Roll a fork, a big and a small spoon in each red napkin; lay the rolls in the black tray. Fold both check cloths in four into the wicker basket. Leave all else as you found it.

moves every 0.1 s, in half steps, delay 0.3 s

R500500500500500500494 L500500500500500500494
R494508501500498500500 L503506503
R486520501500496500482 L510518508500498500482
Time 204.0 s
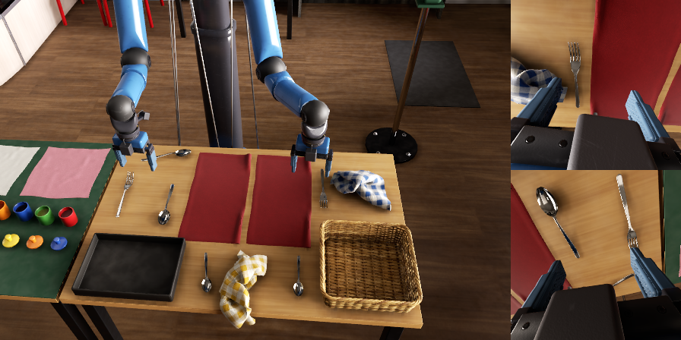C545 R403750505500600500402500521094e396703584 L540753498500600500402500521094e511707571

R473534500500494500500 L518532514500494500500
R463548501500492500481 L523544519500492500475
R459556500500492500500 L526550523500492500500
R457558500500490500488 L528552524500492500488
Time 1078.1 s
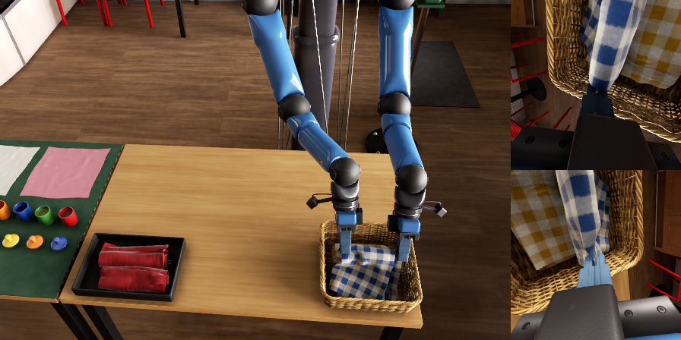C545 R558759426504589454491455411003e528714528 L596761421497589455509545589003e605714527

R499476478490500500500 L497480480490500500500
R497476478490500500500 L498478482492498500500
R497476480492500500500 L498478484492500500500
R498478484492500500500 L498478484492500502500
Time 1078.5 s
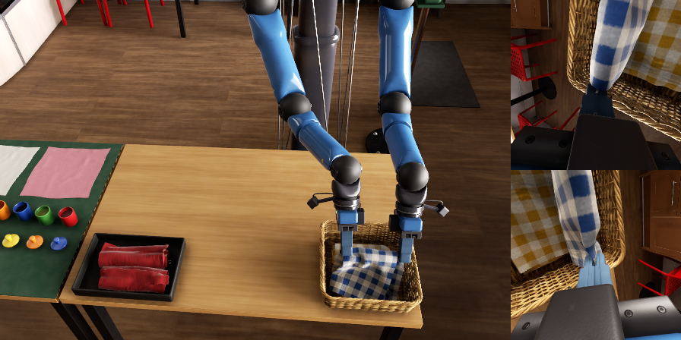C545 R558753420503585447492447415003e528712526 L596756416497585447509553585003e604713526

R499478486492500500500 L501478485492500502500
R499480486494500501500 L501478487494500499500
R499480486494500501500 L500480490494500499500
R499480488494500499500 L498480490494500501500
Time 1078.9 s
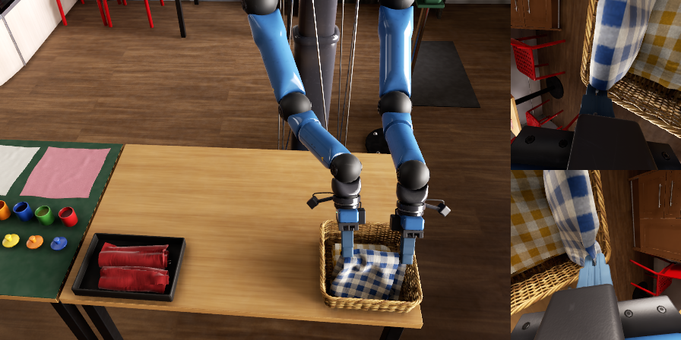C545 R557749417503582442492443418003e528711525 L595751412496582443508557582003e604712525

R500480490 L498482490496500501500
R500480490496500501500 L500480492496500501500
R500480490496500501500 L500480492
R500480490 L500480492498500500500
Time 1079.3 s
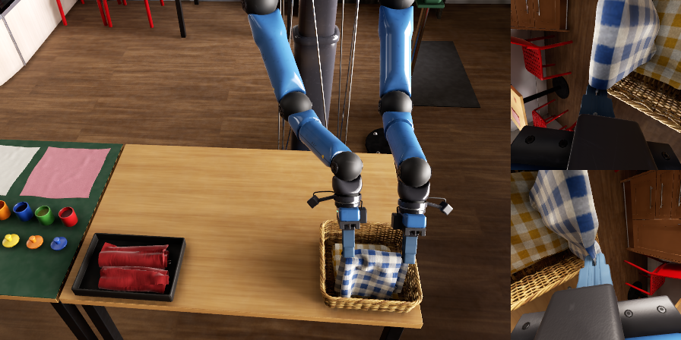C545 R557744413503579439492439421003e529709524 L595747409496580440508561579003e604711524

R498480490498500500500 L500480492498500499500
R498482492496500501500 L498482492496500499500
R501482494 L499482494
R501482494 L499482494498500500500
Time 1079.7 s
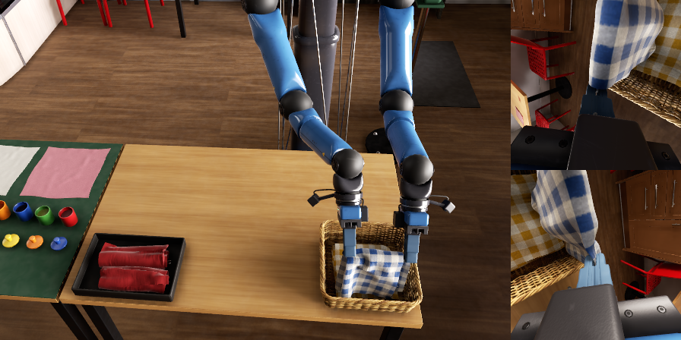C545 R557740411502578438492438422003e529707523 L595743408496579438508562578003e604709523

R501484496498500499500 L501482496498500500500
R499488496496500499500 L501486498498500500500
R500490498 L500490498498500500500
R500492500 L500492498
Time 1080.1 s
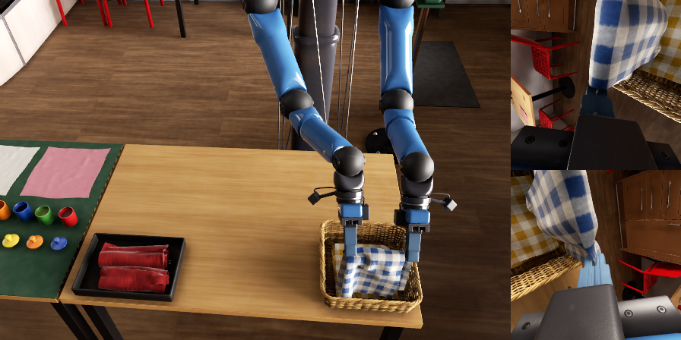C545 R557737410502577436493437423003e529705521 L595739406496577437508563577003e604708522

hold
R500498500
hold
hold
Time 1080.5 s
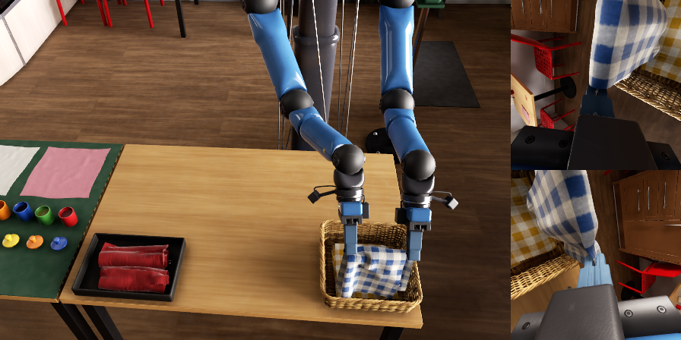C545 R557735409502576435492436424003e529705521 L595737405496577436508564576003e604707521

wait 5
R499500496498500500500 L499500496498500500500
R500502490 L498500490496500501500
R498504484496500501500 L499500486496500501500
R497504480494500501500 L498502482496500499500
R498506482 L498504484496500499500
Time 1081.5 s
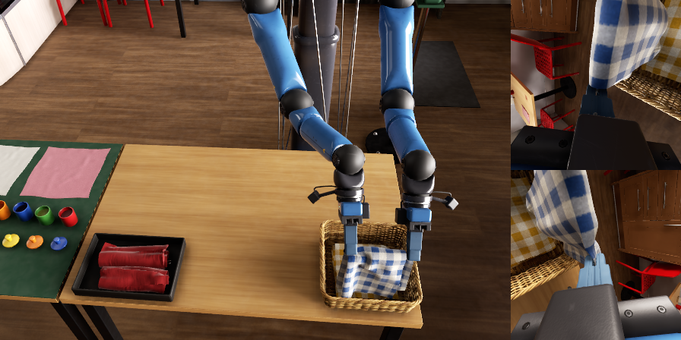C545 R557735409502576435493435424003e529705521 L595737405496577436508564576003e604707521

R498506484496500499500 L499506488494500501500
R499508488494500499500 L500508492
R501508494 L501508494496500501500
R501510498496500501500 L500506498
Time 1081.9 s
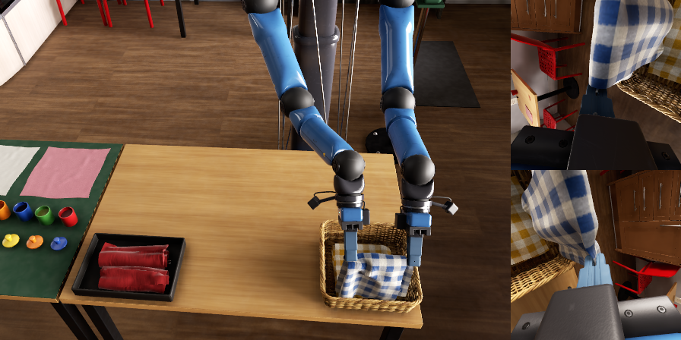C545 R556737405501574433493433426003e529702519 L594738402496575434508566574003e604704520

R500510498 L500510502498500499500
R498514500 L500512502
R499516502 L499514504498500500500
R500516502 L499514506
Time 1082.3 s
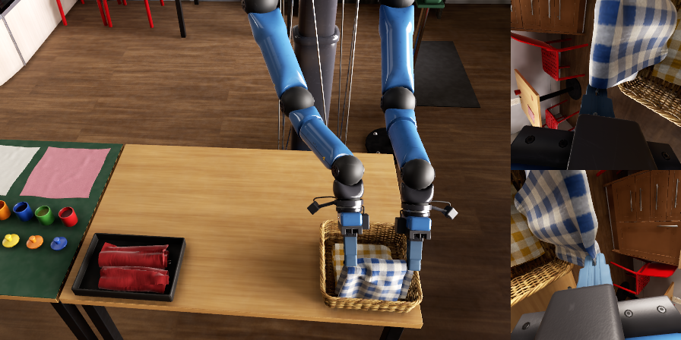C545 R556739403501572431493431428003e529701519 L594740400495573432507568573003e604704520

R500514502 L502514508500500500500
R501512504502500500500 L502512508502500500500
R499510506 L500512510
R500508508502500500500 L500510510502500500500
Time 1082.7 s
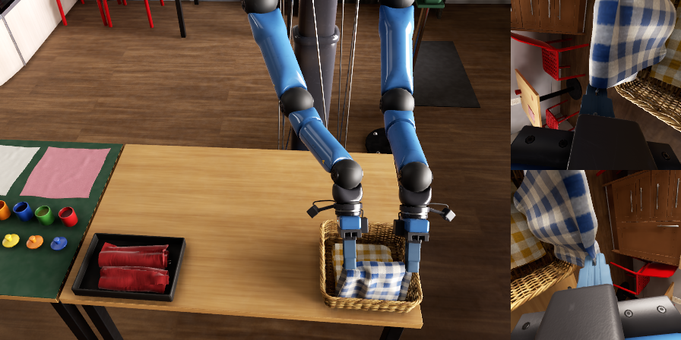C545 R556742403501572430493431428003e529702519 L594743401495572431507569572003e604707521

R501508512502500500500 L501508512504500501500
R501508514504500499500 L501506512504500501500
R502508518504500501500 L501508514504500499500
R500506518504500501500 L502508516504500499500
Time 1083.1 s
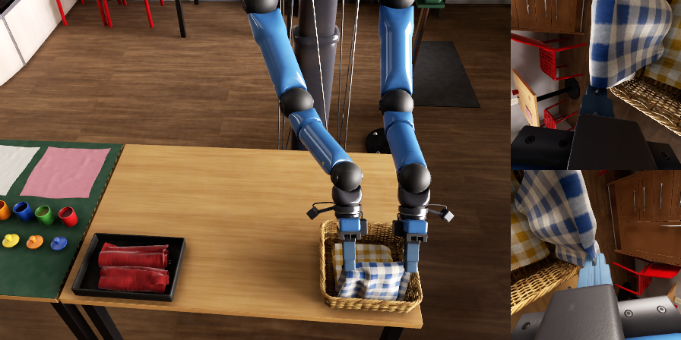C545 R556745404502573432493432427003e529703520 L594747403495573432507568573003e604709522

R501508520506500499500 L500508516506500499500
R500508518506500499500 L500508516506500501500
R500510518506500501500 L500508516506500501500
R502510518506500501500 L502512516506500499500
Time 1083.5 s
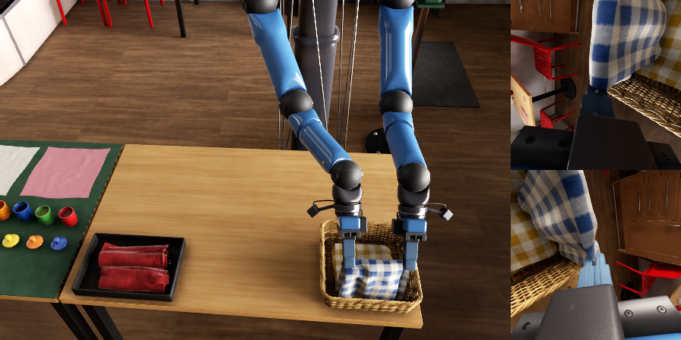C545 R557747408502575434493434425003e529706522 L595748406495575435508566575003e604710524

R503512520506500501500 L502514516506500499500
R501512520506500499500 L502514518508500500500
R501514522508500498500 L502512518508500500500
R499514523508500500500 L500512518508500498500
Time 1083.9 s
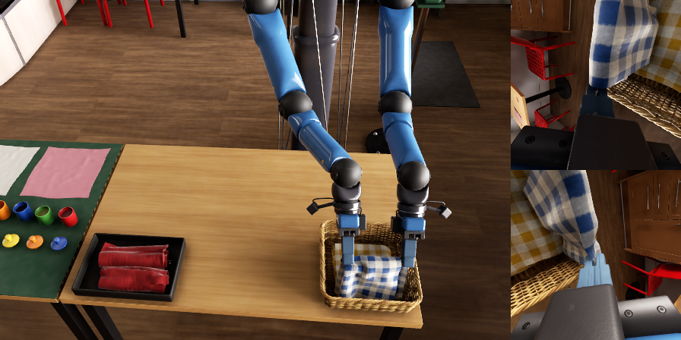C545 R557749412502578438493438422003e529708523 L595751409496579438508562578003e604712525

R501514522508500500500 L500514518508500498500
R501516522508500500500 L500516518508500500500
R501516522508500500500 L502518518508500500500
R501516522510500500500 L503516520510500500500
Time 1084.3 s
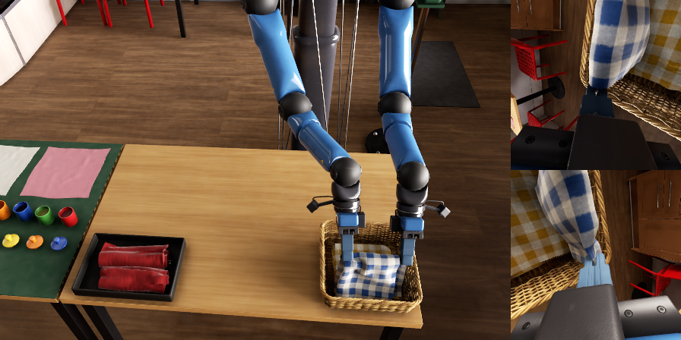C545 R557752416503582442492443418003e528711525 L595754413496582443508557582003e604713526

R501514522510500500500 L503516520510500500500
R502516524510500498500 L500516518508500500500
R502516524508500498500 L501516520508500500500
R501516522508500500500 L501514520510500498500
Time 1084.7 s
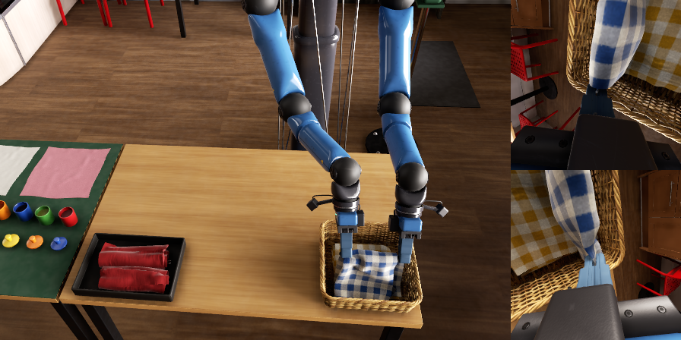C545 R558756421503585448492448415003e528712526 L596758417497586449509551585003e605714527

R501518522510500500500 L501516520510500498500
R501518522510500500500 L500518518510500500500
R501518522510500500500 L503518520510500500500
R501518522510500500500 L502516518508500500500
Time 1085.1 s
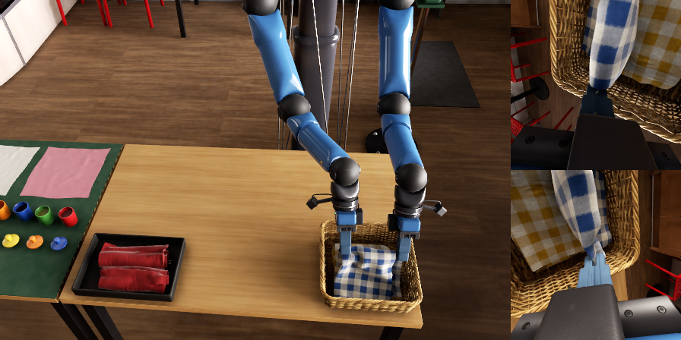C545 R558760426504589454491454411003e528714528 L596761422498589455509545589003e605715528

R501516520510500500500 L500516518508500500500
R503516520508500500500 L502516518510500500500
R503516520508500498500 L502516518510500498500
R500516518510500498500 L502514518510500498500
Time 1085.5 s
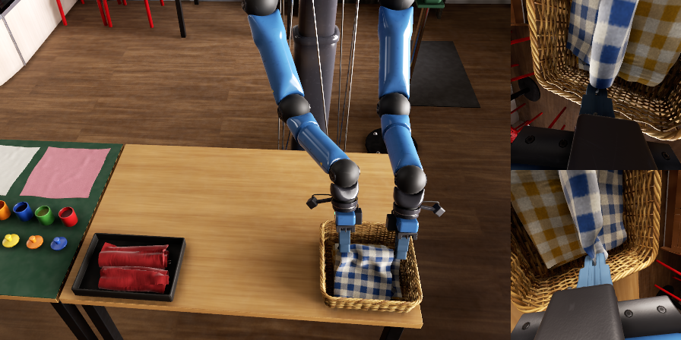C545 R559764431504592461491461408003e528715529 L597765426498592461509539592003e605716528

R500516518510500500500 L500516516510500500500
R500516518510500500500 L499516515510500500500
R502518518510500500500 L502514516510500500500
R502518516510500500500 L502514516508500500500
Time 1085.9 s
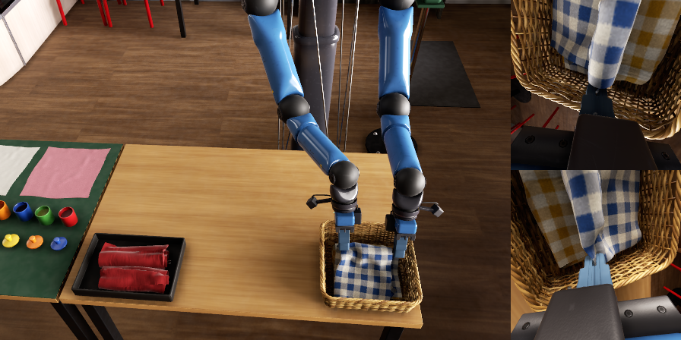C545 R559768436505595468491469406003e528716529 L597770430499595469510531595003e605716528

R500516516510500500500 L501514514508500500500
R500514516508500500500 L502514516510500500500
R502514516508500498500 L501514514510500498500
R502516516510500500500 L501514514510500498500
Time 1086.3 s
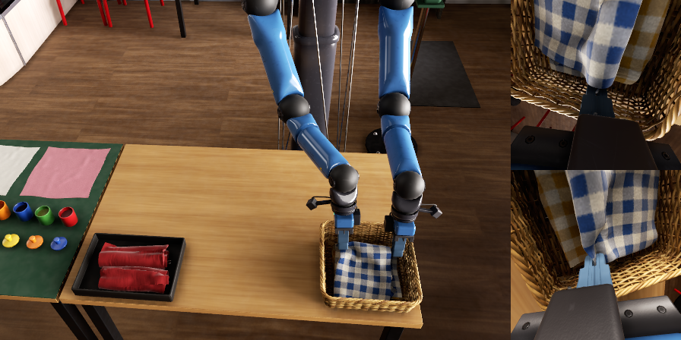C545 R560772440506597475491476403003e528715529 L597773433499597476510524597003e605715527

R500516516510500500500 L499514515508500500500
R501514514508500498500 L501512512508500500500
R501512512508500500500 L500510510508500500500
R500508508506500501500 L500508508506500499500
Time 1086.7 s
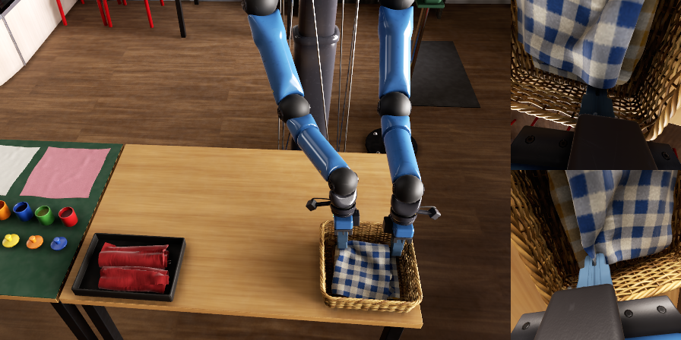C545 R560776443506598481490482402003e528715528 L598776436501598482510518598003e604714526

R499506504
R499504502502500500500 L500502502502500500500
R499500502 L500500502
hold
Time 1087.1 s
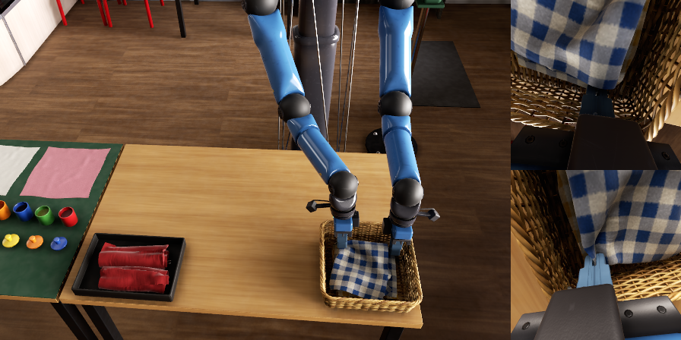C545 R560778445507599487490487401003e528714528 L598779438501599488510512599003e604712525

hold
hold
hold
R500500500500500500510 L500500500500500500510
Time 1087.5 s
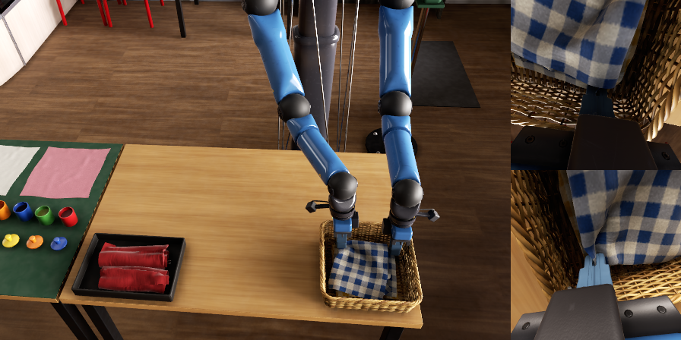C545 R560779445507599487490488401003e528714528 L598779439501599488510512599003e604712525

R500500500500500500507
R500498502502500500500 L499498502
R500498502502500500513 L499498504500500500519
R500498500502500500500 L499498506
R500498500502500501514 L501496506500500500507
R500494502 L501494506
R501488504502500500516 L499490506
